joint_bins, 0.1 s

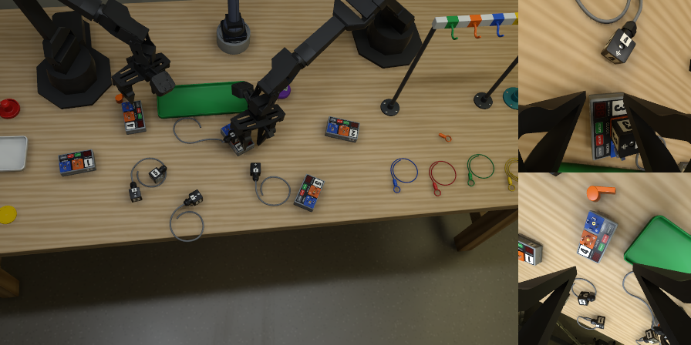R joints 60 -17 131 -14 65 35, 221 -281 111, 20 -9 -98, -49 86 -18, 66. L joints 60 37 71 -7 55 -96, 367 -15 41, 24 -20 -95, 32 -91 27, 44. Camera 1023 -213 1412, -38 14 -92, 19 98 7

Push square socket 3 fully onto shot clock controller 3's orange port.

134 116 143 115 119 167 255 132 126 131 103 126 124 170
